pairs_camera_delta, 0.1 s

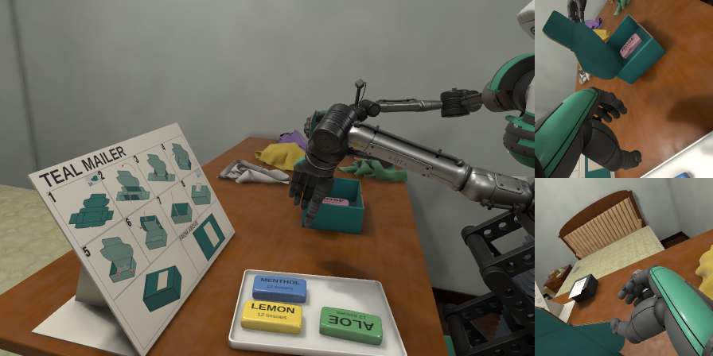R 154 -156 1207, -54 61 -58, -82 -23 53, 31, tips 15 24 124, 21 70 125, 4 70 125, -13 70 122, -27 72 110. L 84 69 749, -25 91 34, -13 32 -94, 62, tips 15 -9 125, 21 -85 126, 4 -85 125, -13 -86 122, -28 -88 109. Base. Camera 434, 5 -95 -32

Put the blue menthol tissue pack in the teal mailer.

R: position x=+0 y=+0 z=+0 grip=-1 thumb thumb_x=+0 thumb_y=+0 thumb_z=+0 index index_x=+0 index_y=+1 index_z=+0 middle middle_x=+0 middle_y=+1 middle_z=+0 ring ring_x=+0 ring_y=+1 ring_z=+0 little little_x=+0 little_y=+0 little_z=+0 | L: position x=-33 y=+19 z=-50 rotation rx=-0.5 ry=-1.8 rz=-0.5 grip=+1 thumb thumb_x=+0 thumb_y=+0 thumb_z=+0 index index_x=+0 index_y=+1 index_z=+0 ring ring_x=+0 ring_y=+0 ring_z=+0 | base forward=+0 left=+0 turn_left=+0.0
